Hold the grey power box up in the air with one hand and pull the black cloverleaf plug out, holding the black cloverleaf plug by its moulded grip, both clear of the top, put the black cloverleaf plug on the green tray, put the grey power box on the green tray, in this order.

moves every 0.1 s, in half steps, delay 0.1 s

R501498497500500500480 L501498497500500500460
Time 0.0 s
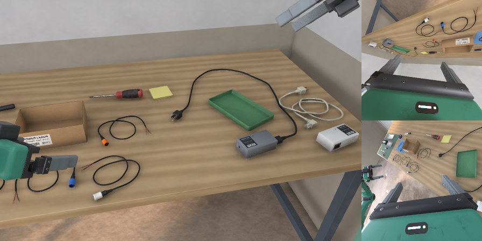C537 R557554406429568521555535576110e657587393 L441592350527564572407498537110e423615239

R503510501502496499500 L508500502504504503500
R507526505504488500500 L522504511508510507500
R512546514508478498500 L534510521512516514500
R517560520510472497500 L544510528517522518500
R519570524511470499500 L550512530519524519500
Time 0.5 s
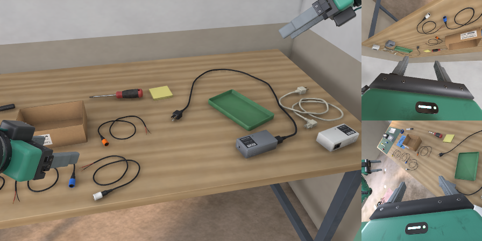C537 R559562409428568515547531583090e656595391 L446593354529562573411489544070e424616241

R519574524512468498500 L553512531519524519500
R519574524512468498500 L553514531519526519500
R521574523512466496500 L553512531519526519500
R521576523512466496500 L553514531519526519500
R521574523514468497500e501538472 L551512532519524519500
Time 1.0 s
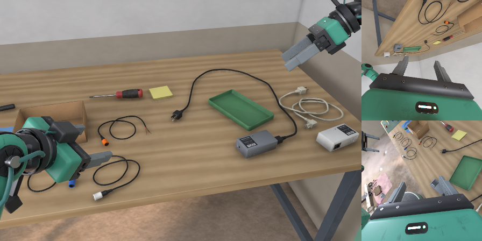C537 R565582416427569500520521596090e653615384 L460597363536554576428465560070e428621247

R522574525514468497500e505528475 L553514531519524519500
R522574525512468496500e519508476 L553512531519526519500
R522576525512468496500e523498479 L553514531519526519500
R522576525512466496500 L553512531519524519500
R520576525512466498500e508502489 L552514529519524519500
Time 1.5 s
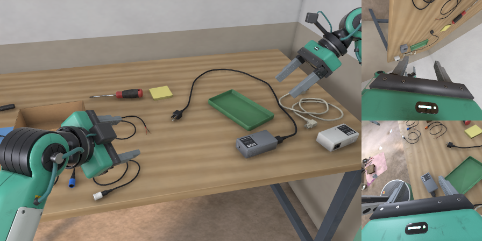C537 R571603423431571486490510599090e656621377 L474602373544548575451443566070e433625254

R519580524512468498500e520484491 L552514529519526519500
R516582521513470495500e520482494 L552514529519526519500
R508584516512470496500e505492502 L553512528519524519500
R492574506508478498500 L545512526517522518500
R479556495504490500500 L536510522515518515500
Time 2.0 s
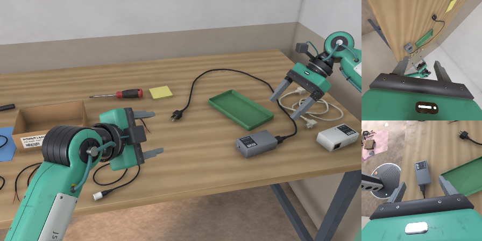C537 R574626429439575474462501592090e659620375 L488606381553544572478425562070e438627262

R478532489 L524504512509512509500
R490512489502500499500
L504498498
R501496497 L501498497
hold
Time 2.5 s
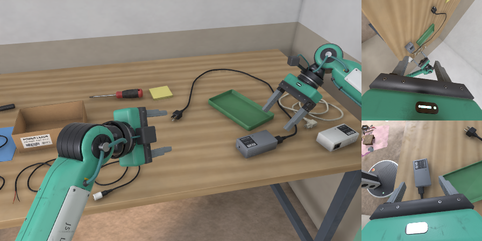C537 R571632428440575473460500591090e658622374 L493607384556544570487421560070e440627266

hold
hold
R500494496 L499496494
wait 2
R501498497
hold
R500502496 L504500498501502502500
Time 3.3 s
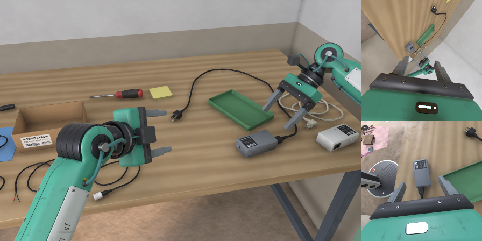C537 R571631428440575473460500591090e658622374 L492607384556544570487421560070e440627266

R492520493 L514502506506506506500
R485538488 L528506515510512511500
R479552486 L539510522514518513500
R476556485 L546512528518522517500e528502535
R479550486 L550516530519524519500e530502540
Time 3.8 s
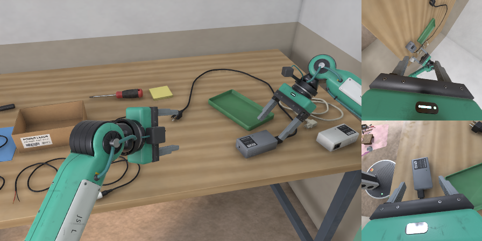C537 R567641426440575473459500591090e658624373 L499609388560543568500416554070e442626270

R483540489 L549516528517524518500e528498540
R486532491 L539510522515520515500
R489524492501502502500 L531506515511514512500
L516502505506506508500
R500500496
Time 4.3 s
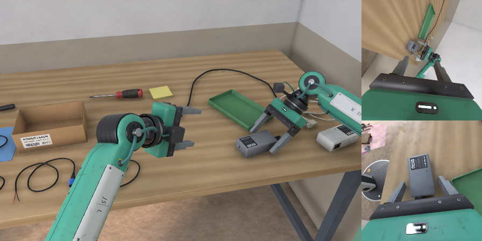C537 R563651424439575474460500592090e656629370 L510612395565543562520411541070e448626278

hold
R499498498 L499498498
R499498498500500500460
R501498497500500500460
R501496497500500500460
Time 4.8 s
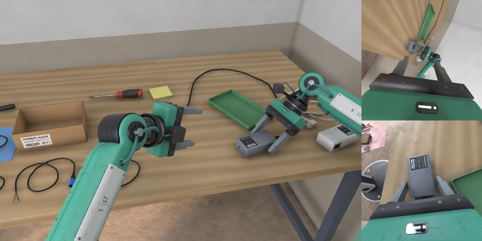C537 R563651424439575474460500592059e656629370 L510612395565543563521411540070e449626279

R501496497502500499460
R501492497502500499490 L501498497
R501472497500500500490 L504502500
R495448496498502501490 L509504504
R480434488490508503500 L511504508
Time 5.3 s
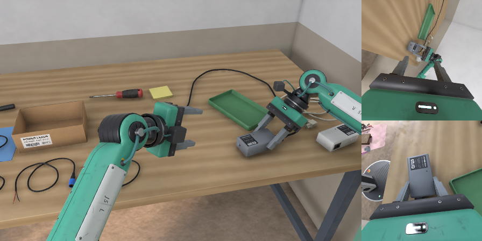C537 R563647424440575474460500592060e657628370 L510613395565544563521411540070e449626279

R465430476482514505500 L514506509
R450440470477518508500 L515508510
R444454466473522510500 L515508512
R441464466472524510500 L515508512
R441468466472524510500e474528498 L515506512
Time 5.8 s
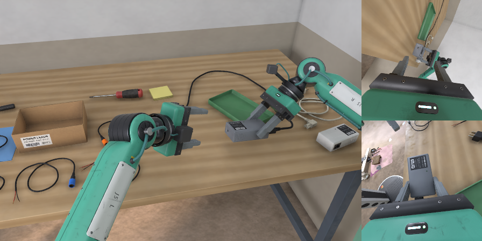C537 R551633418431567471475516595060e654627374 L514615399565544563521411540070e451626282

R443470465472522510500 L515506510
R446472467473522510500 L514506509
R455476474477518508500 L513506507
R467482481483514507500 L510504506
R483488489
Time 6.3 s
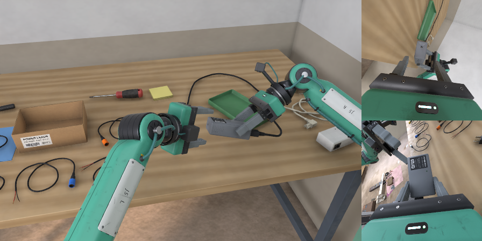C537 R537627411421554471491537592060e648633374 L518618402565543563521411540070e455626285

R494494494496502502500
hold
hold
L509508509
L519518519501500497500
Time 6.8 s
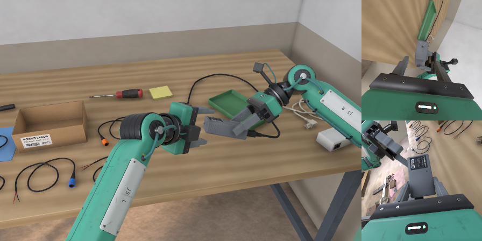C537 R536626410420552471492540592060e647634374 L518618403565543563521411540070e455626285

L527520524501498497500
L524518524
L522514520
L517510516
L515508512
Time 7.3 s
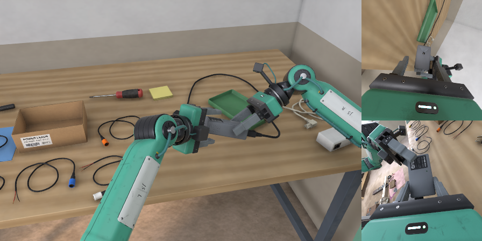C537 R536626410420553471492539592060e647634374 L524624409565543563520411540070e461627289

L514506509
L506504503
hold
L501496497
hold
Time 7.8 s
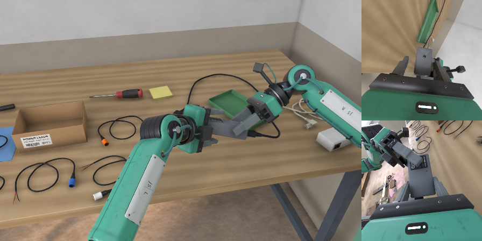C537 R536626410420553471492539592060e647634374 L526625411565543563520411540070e463627291

hold
L501498497
L501498497500500500460
L500498496500500500460
L500498496500500500460
L501498497500500500462
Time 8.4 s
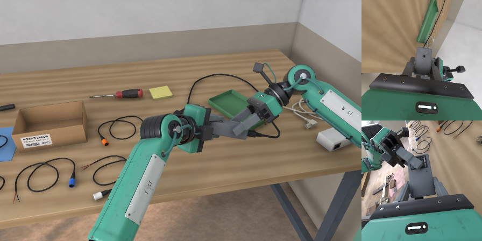C537 R536626410420553471492539592060e647634374 L526625411565543563520411541035e463627291

hold
hold
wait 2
R500496496500500500514
hold
R501498497
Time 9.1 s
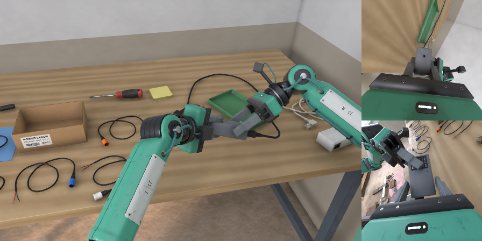C537 R536626410420553471492539592074e648634374 L526625412565543563520411541035e464627291

hold
R512492501
R529480507
R553472510502500499500
R576470507503498496500
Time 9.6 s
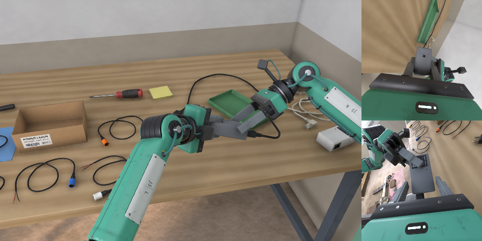C537 R540624411420553471492539592074e649633373 L526625412565543563520411541035e464627291

R580478498502498495500
R570488492503498494500
R549496490502496495500
hold
hold
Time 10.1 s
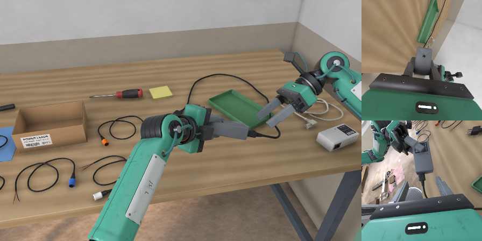C537 R557620411423557470492538592074e657631367 L526625411564543563520411541035e464627291

hold
L500496496
R496504493500500500470
R484518486499500503500
R475526482
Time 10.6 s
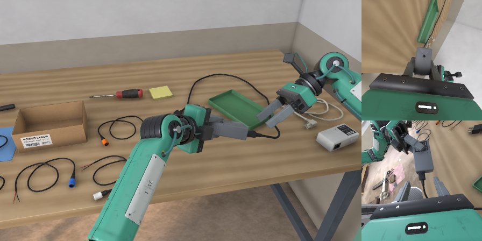C537 R556622410423556470492538592053e657631367 L526625411564543563520411541035e463627291

R473524483
R476518485
R480514488
R486508491
R493502495
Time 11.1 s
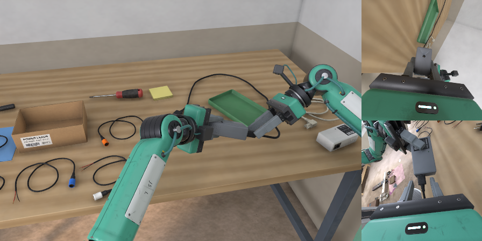C537 R550628407423556470492539592044e655634366 L526625411564543563520411541035e463627291

hold
hold
hold
R496496497
R490496498
R492496498
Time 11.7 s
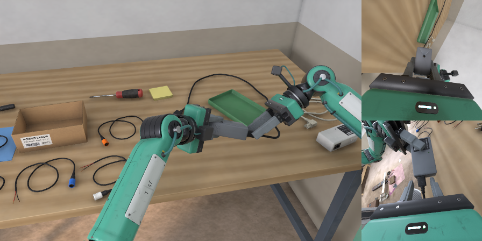C537 R549628407423556470492539592044e655634366 L526625411564543563520411541035e463627291

hold
hold
R501498497500500500460
R501498497500500500460
R499498498500500500464
hold
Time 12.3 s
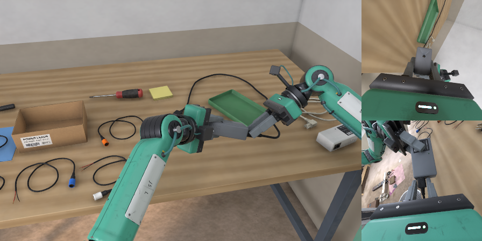C537 R548628407423556469492539592021e654634367 L526625411564543563520411541035e463627291

R501496497
R507498496
R514500497
R519502497
R524502499
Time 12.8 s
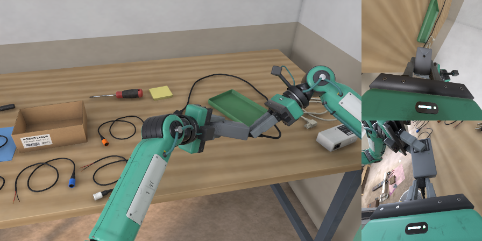C537 R549628407422555470492539592021e655634366 L527625411565543563520411541035e464627291

R533504498
R545506499
R549508499
R541506496
R525504496
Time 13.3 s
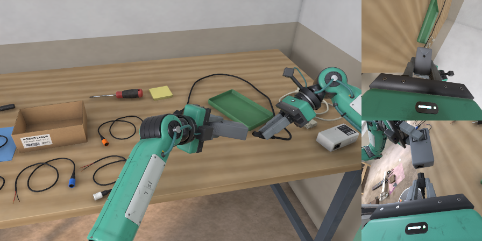C537 R558630407423555470492539592021e658635361 L526625411565543563520411541035e463627291

hold
hold
hold
R500480513504504498500
R502466533507508496500
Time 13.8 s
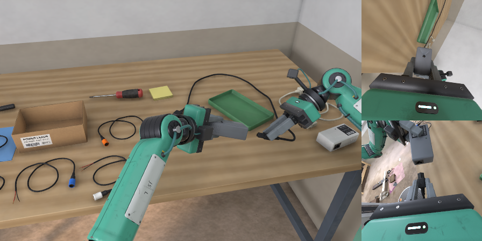C537 R560630407423556470492539592021e659635359 L526625411565543563520411541035e463627291

R503470562514512493500
R505480586519516490500
R506488601520518487500
R508496604522520486500 L501496497
R508502604524520485500e491466543
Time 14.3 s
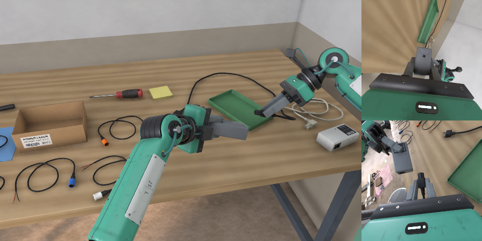C537 R561625429425566488507526596021e658627369 L526625412565543563520411541035e463627291

R509504606524522485500
R509514606522522486500
R509526597520520487500
R507548578517514489500
R505568552514510493500
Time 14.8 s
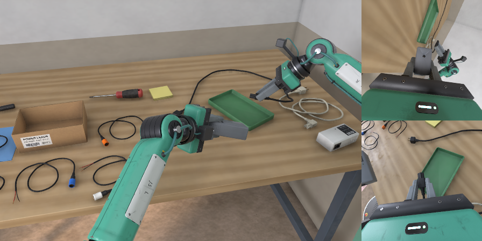C537 R564629456435574514526505596021e656618380 L526625412565543563520411541035e463627291

R503570528509506495500
R501556511504504498500
R501530502502502499500
hold
R500498496
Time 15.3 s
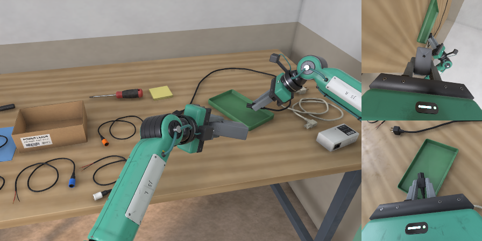C537 R564643462438576520530500595021e655621379 L526625412565543563520411541035e463627291

hold
R501500497
R501514497
R503528496
R503530496
R502524499
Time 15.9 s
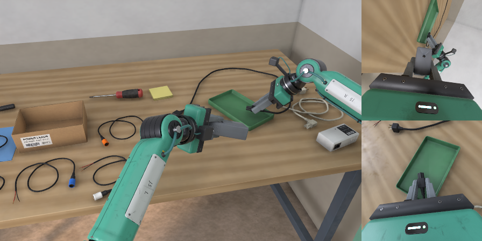C537 R564647462438576520530500595021e654622378 L526625412565543563520411541035e463627291

R501520497
R501516497
R501510497
hold
hold
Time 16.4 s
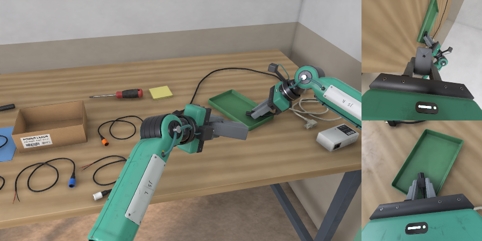C537 R565651462438576520530500595021e654623378 L526625411565543563520411541035e463627291

hold
R500502496
hold
R498502496501500502516
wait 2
R501500497
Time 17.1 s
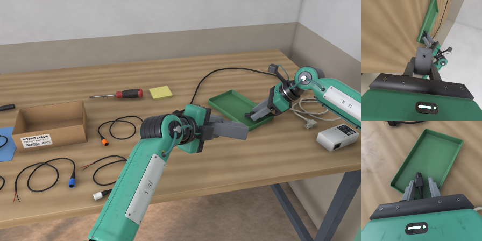C537 R565652462438575520530500595037e654624377 L526625411565543563520411541035e463627291

R503492496
R506476494e499496503
R510452493e505488504
R512432485498498501500e508480507
R506422468495494503500e510480506
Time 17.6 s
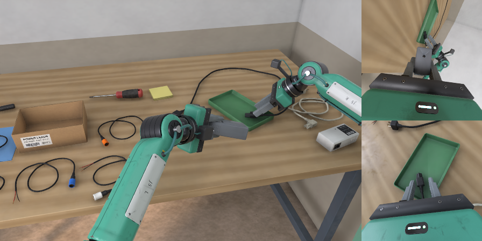C537 R566645462437575520530500595037e655623377 L526625412565543563520411541035e463626291

R494420442489488508500
R484422418482482514500
R475430402477480517500
R471438393475478518500
R468442392474476519500
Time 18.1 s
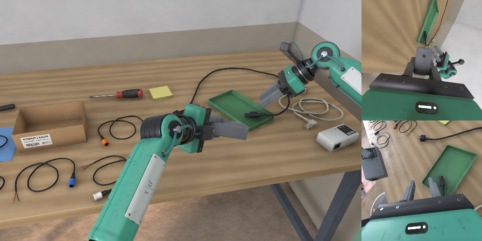C537 R562625440427569498514518597037e657622375 L526625411565543563520411541035e463626291

R465448392474474519500
R462452394475476518500
R459466409479480516500
R456492435487488509500
R462508463493494504500
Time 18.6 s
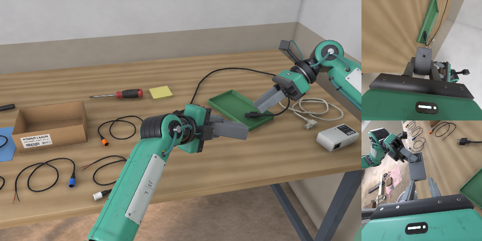C537 R552616418422556473494536593037e656625374 L526625411565543563520411541035e464626291

R481506485
hold
hold
R494502492501500502540
R485510488501500502540
R480512488500500500540
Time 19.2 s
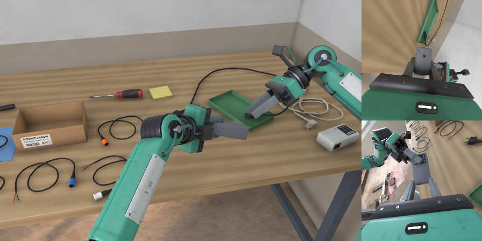C537 R548618415421555471492538592040e654627374 L526625412565543563520411541035e464626291

R478512489500500500526
R472518485
R465524480
R463524481
R464522483
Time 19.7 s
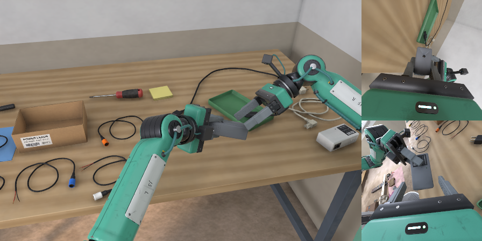C537 R541623412421555471492538592088e652628375 L526625412565543563520411541035e464626291

R472518485
R480512488
R489504492
hold
hold
